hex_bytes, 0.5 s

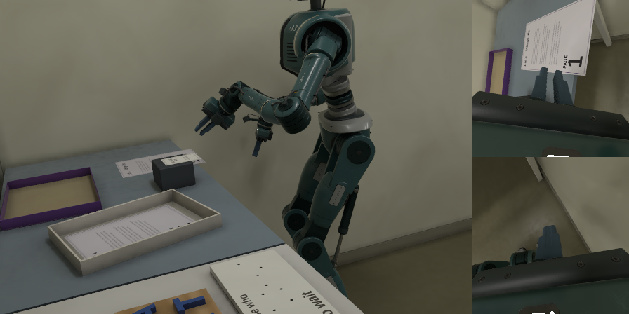R 23 668 2248, -38 93 -1, 0 1 100, 0. L -165 442 1832, -74 62 27, 67 73 16, 13. Base. Camera 1385, -3 29 96, 100 9 0

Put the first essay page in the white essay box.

800800800800800800FEF8C882880666872A8088A6802805801
